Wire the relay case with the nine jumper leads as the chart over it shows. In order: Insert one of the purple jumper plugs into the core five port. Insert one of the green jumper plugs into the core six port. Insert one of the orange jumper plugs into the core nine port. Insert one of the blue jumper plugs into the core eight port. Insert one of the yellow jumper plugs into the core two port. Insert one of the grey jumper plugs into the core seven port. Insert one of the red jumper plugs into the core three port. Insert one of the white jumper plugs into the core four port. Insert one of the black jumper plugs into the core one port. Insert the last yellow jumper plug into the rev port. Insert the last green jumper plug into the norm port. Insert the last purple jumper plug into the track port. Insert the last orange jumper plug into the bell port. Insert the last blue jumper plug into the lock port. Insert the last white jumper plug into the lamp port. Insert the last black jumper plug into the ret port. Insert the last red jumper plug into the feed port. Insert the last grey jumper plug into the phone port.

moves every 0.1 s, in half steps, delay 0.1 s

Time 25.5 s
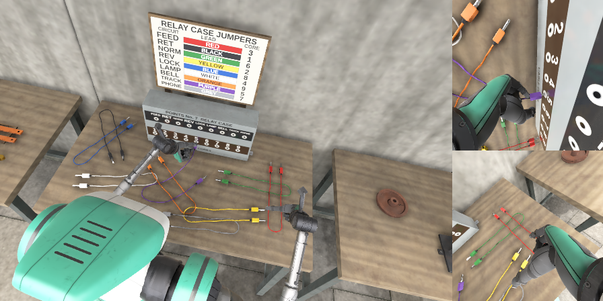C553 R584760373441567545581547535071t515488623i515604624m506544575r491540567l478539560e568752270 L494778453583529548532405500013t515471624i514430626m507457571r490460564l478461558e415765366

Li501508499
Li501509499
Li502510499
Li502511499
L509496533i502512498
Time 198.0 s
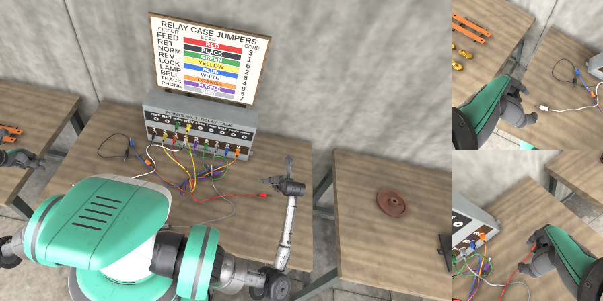C553 R574760404435567536575547546027t515517624i515576626m507543575r490540566l478539559e569755300 L347759407574567499543452424027t515483624i515424625m506457574r490460566l478461559e346755318

hold
hold
B500494500
B500484500
B501471501
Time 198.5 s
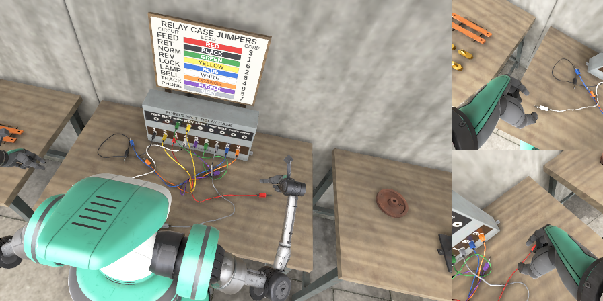C553 R574759404436568536575547546027t515517624i515576626m507543575r490540566l478539559e570755300 L347760407574567499543452424027t515483624i515424625m506457574r490460566l478461559e347755318

B501461501
B501452501
B501447501
B501445501
B501445501
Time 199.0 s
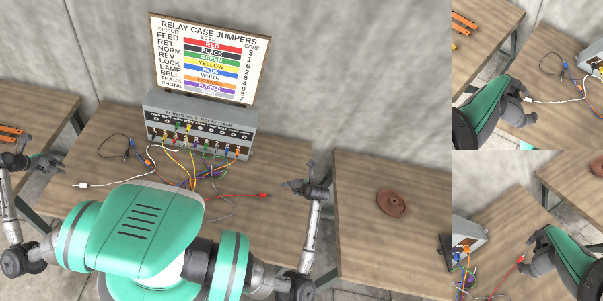C553 R597760400435567535575548546027t515517624i515576626m507543575r490540566l478539559e590755298 L370759403574567499543452424027t515483624i515424625m506457574r490460566l478461559e367755314

B501448501
B502454501
B501462501
B501472500
R492496501 B500484500
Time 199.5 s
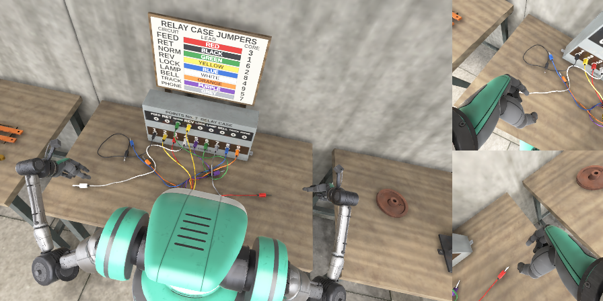C553 R621760397435567535574548546027t515517624i515576626m507543575r490540566l478539559e615755294 L394759399574567500543452424027t515483624i515424625m506457574r490460566l478461559e392755310

hold
hold
hold
hold
hold
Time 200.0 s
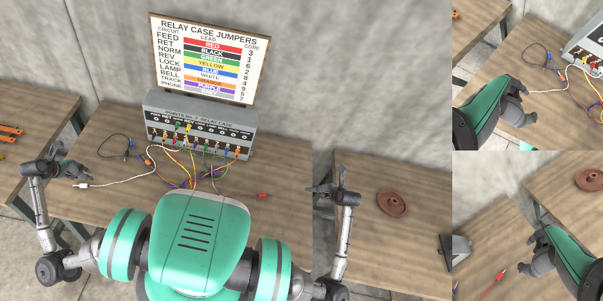C553 R622759397435567535575548546027t515517624i515576626m507543575r490540566l478539559e619755293 L395760398574567500543452424027t515483624i515424625m506457574r490460566l478461559e395755309

R473504497505496493500t500503500i499497500
R436504495510490486500t500506500i499494500
R406506495515484479500i500494500
R394508499516482477500t500505500i500493500
R394516507518478478500t500504500
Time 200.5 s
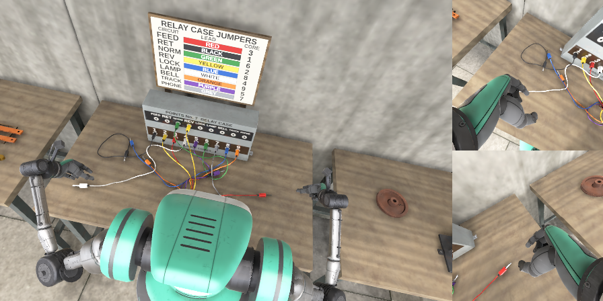C553 R609761396440572536575536555019t515523624i515571626m507543575r490540566l478539559e616758290 L395759398574567500543452424027t515483624i515424625m506457574r490460566l478461559e396755309

R401520516519474480500t500505499i500493498m500500499r500500499
R411526526517470483500t500501500i500499500m499500500
R419530535514468485500t500501500
R430534543512466490500
R440536551513466492500
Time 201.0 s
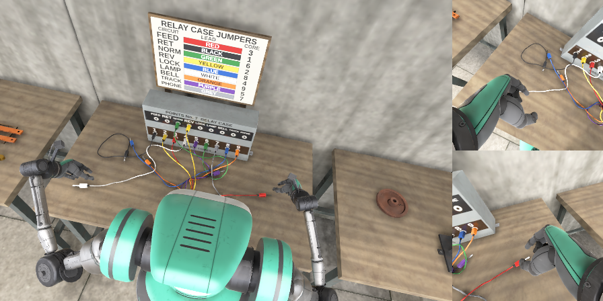C553 R586767401443576532563515576014t515526624i515567626m506543574r490540566l478539559e612762289 L395759398574567500543452424027t515483624i515424625m506457574r490460566l478461559e396755309

R451540557511464494500
R458540562509464496500
R463542566508464497500
R463542568508464499500
R461544566508464499500
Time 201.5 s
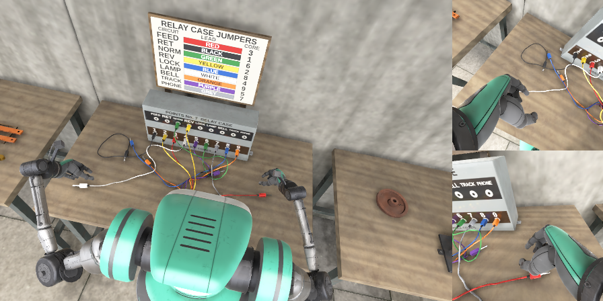C553 R573778416439577519536505593014t515527624i515567626m506543574r490540566l478539559e611764302 L395759398574567500543452424027t515483624i515424625m506457574r490460566l478461559e396755309

R456544563508468499500
R449542554506478499500
R443538543504486499500
R441534531
R443530522
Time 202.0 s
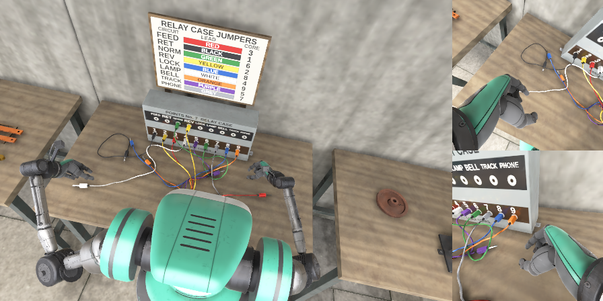C553 R560788429436577509515500599014t515527624i515567626m506543574r490540566l478539559e604766317 L395759398574567500543452424027t515483624i515424625m506457574r490460566l478461559e396755309

R445526520
R450524517
R462518513
R475512509
R489506504
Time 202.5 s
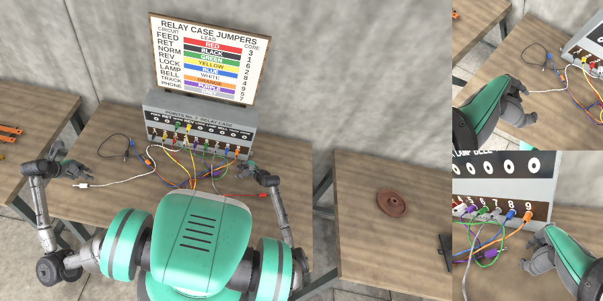C553 R548794434436577509515500599014t515527624i515567626m506543574r490540566l478539559e596769323 L395759398574567500543452424027t515483624i515424625m506457574r490460566l478461559e396755309

hold
hold
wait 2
R487502504500498500500
R473506507500496500500
R463508511500494500500
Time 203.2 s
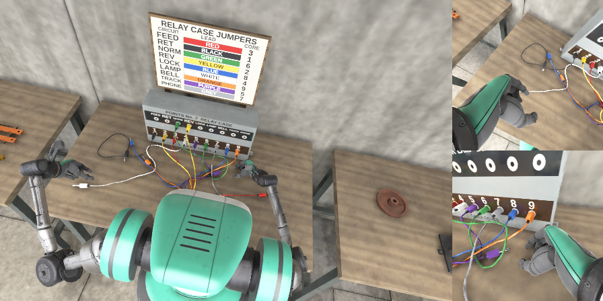C553 R545795434436576509514500599014t515527624i515567626m506543574r490540566l478539559e594770323 L395759398574567500543452424027t515483624i515424625m506457574r490460566l478461559e396755309

R465508510500494500500
R467504508
R470504505
R472502503
R474502505
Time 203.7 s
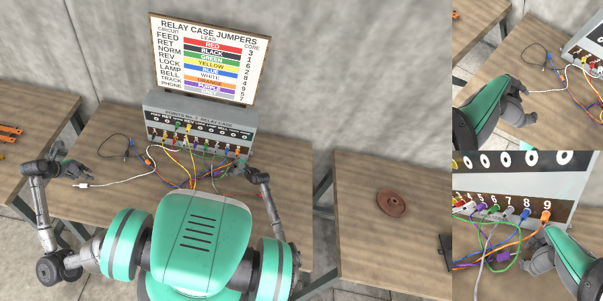C553 R536797437436576507511500599014t515527624i515567626m506543574r490540566l478539559e589770328 L395759398574567500543452424027t515483624i515424625m506457574r490460566l478461559e396755309

R474502503i500500499
R474502503
R480502500
R488500500
hold
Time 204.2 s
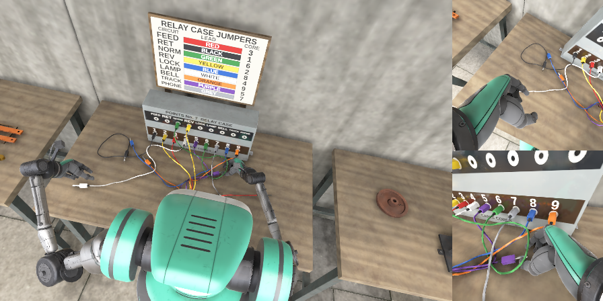C553 R532797437436576508512500599014t515527624i515567625m506543575r490540566l478539559e586771328 L396759398574567500543452424027t515483624i515424625m506457574r490460566l478461559e396755309

hold
Rt500503500i500499500
Rt500505500i500497500
hold
Rt500504500i500497500
Rt500504500i500497500
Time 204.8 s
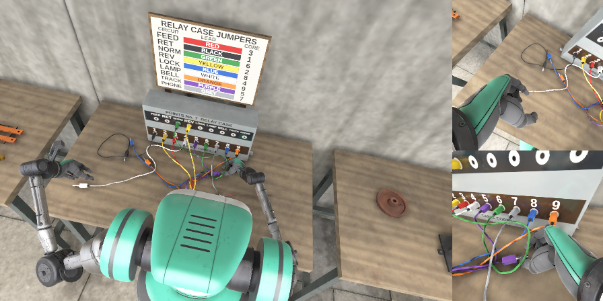C553 R532797437436576508512500599008t515531624i515565625m506543574r490540566l478539559e586771328 L395759398574567500543452424027t515483624i515424625m506457574r490460566l478461559e396755309

Rt500504500i500497500
Rt500504500i500496500
Rt499504500i500496500
Rt500504500i501496500
Rt500504500i501496500
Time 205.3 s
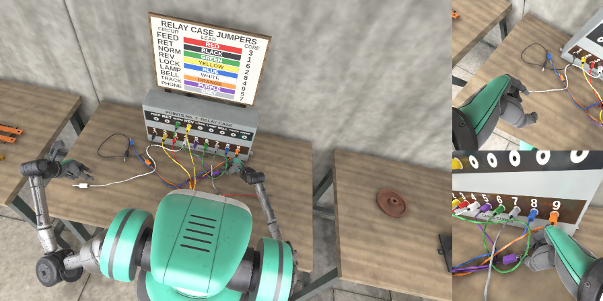C553 R532797437436576508512500599000t515536624i516560625m506543574r490540566l478539559e586771328 L395759398574567500543452424027t515483624i515424625m506457574r490460566l478461559e396755309

Rt500505500i500496500
Rt500505500i500496500m501500500
Rt500499500i500496500
Rt501505498i501496499
Rt501509497i501493497m500500498r500501499l501500499
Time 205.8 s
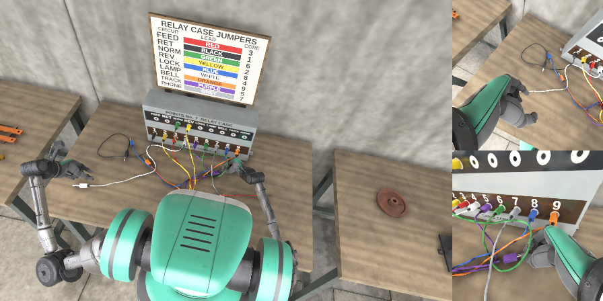C553 R532797437436576508512500599000t515540625i516555626m507543574r490540566l478539559e586771329 L395759398574567500543452424027t515483624i515424625m506457574r490460566l478461559e396755309

Ri501494498m500500497r500501498l501501498
Rm500500497r500500497
Rt500508498i501493498m500500497r500500497l500500498
Rt501509497i502491497m500500497r500500497l500500498
Rt501510496i502490496m500500497l500500498
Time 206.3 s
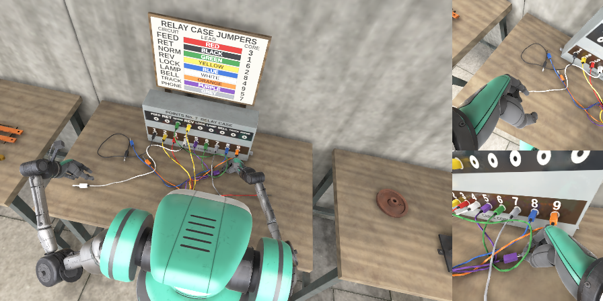C553 R532797437436576508512500599000t515543624i516554625m507544571r490540563l479539557e586771329 L395759398574567500543452424027t515483624i515424625m506457574r490460566l478461559e396755309

Rt501511496i502489496m500500497r500501498l500501498
Rt501512495i501488495r500501498l500501498
Rt502514495i502487495m500501498r500501498
Rt502515494i503486494m500501498r500501498l500501498
Rt502516494i503485494
Rt502516493i503484493m500500498r499501498
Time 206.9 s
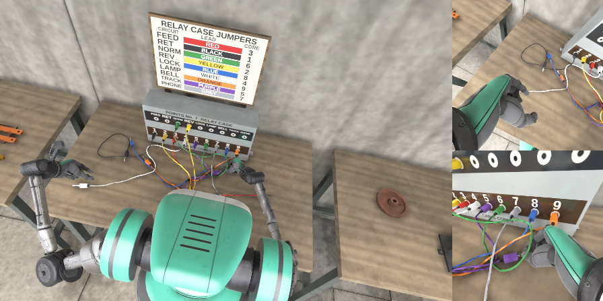C553 R532797437436576508512500599000t515544624i517554625m507545566r490542559l478541553e586771329 L395759398574567500543452424027t515483624i515424625m506457574r490460566l478461559e396755309

Rt502517492i502483492m500500498l500500499
R502502500t502518492i501482491r500501498
R506502499i497484492m500500498l500500499
R510504498t504512495
R512504500t508511496i502489495m500500499
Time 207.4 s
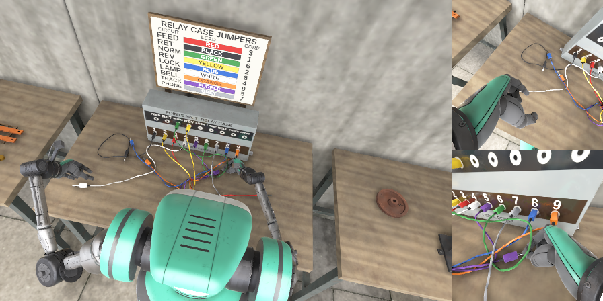C553 R532797437436576507511500599000t508551621i517548623m506545563r490543557l478541552e586771328 L395759398574567500543452424027t515483624i515424625m506457574r490460566l478461559e396755309

R516506501t508509497i501491496
R520506500i501490496
R528504497t507510496i500490495
R535506494i501489495
R541504491
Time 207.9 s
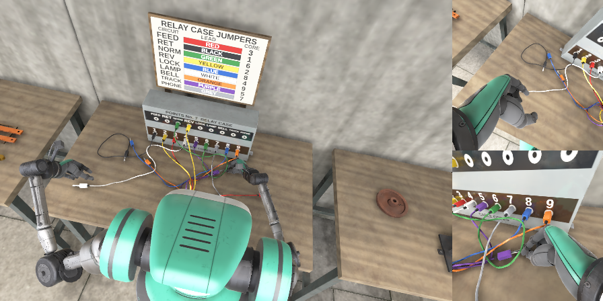C553 R537798436436576507511500599000t512552621i522545622m506545563r490543556l478541551e588771327 L395759398574567500543452424027t515483624i515424625m506457574r490460566l478461559e396755309

R541500491i496494497
R543500490i496497498
R543502488t504505498i497497498m500500499r499501499l500501499
R545504482t504497501i499503501m500501498r499501498l500501498
R549504477t504492503i499507504m500500499r500500499l500501499
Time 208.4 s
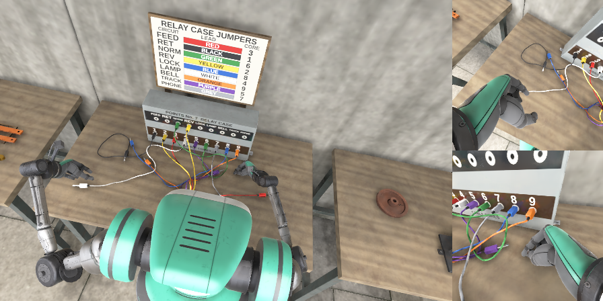C553 R547798434436576508511500599000t510555619i519544622m506546562r490543556l478542551e594770324 L395759398574567500543452424027t515483624i515424625m506457574r490460566l478461559e396755309

R551504477i500507504m500498502r500499502l501499502
R550504475t503493502m500498504r500498503l501498503
R550504475m500498505r500499504l501498503
R550504475i501505502r500499503l501499502
R548504475t502495502m500500503l501500502
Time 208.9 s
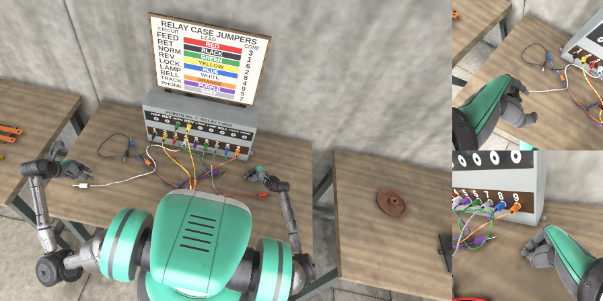C553 R560798428436576508511500599000t510552619i519546624m506544566r490542559l478540553e601768317 L395759398574567500543452424027t515483624i515424625m506457574r490460566l478461559e396755309

R548504475t502495502m500500502
R549502477i501506502
R545502478
R530502485t501495501i501506502
Rt501495501i501506502
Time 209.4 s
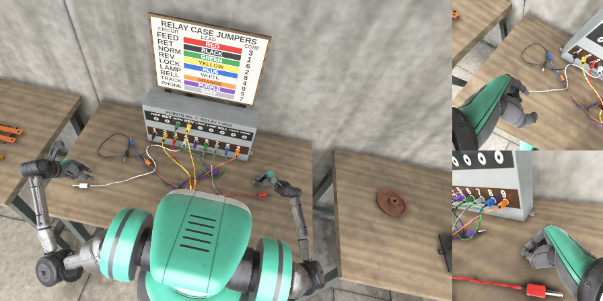C553 R571798422436576508511500599000t510552619i520546624m506544568r490542560l479540555e607766311 L395759398574567500543452424027t515483624i515424625m506457574r490460566l478461559e396755309

hold
Ri501506502
R500500500t500495502i502506502
R498488500t500489503i502508503m500500501r500499501l500500501
R494476503t500478504i501516504m500500504r500500502l500500502
R479474510502498500500t501473502i498520502m500500506r500500502l500500503
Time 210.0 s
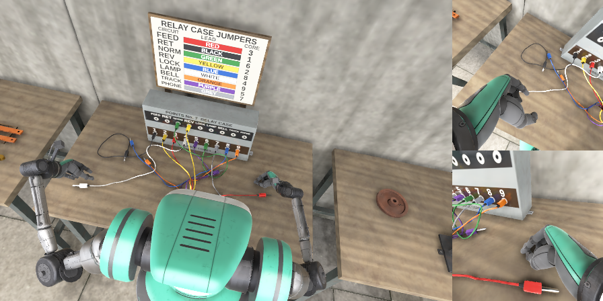C553 R572798422436577507511500599000t510548619i522552626m506544568r490541560l479540555e607765310 L395759398574567500543452424027t515483624i515424625m506457574r490460566l478461559e396755309

R464486515500496500500t502479501i497517500r500500502l500500502
R451494519500496500500t502488501i496510499r500500502l500500502
R449500521500496500500t502495501i497504499r500500502
R449502521t502499501i497501499r500500502
R451502519500496500500t502500501l500499501
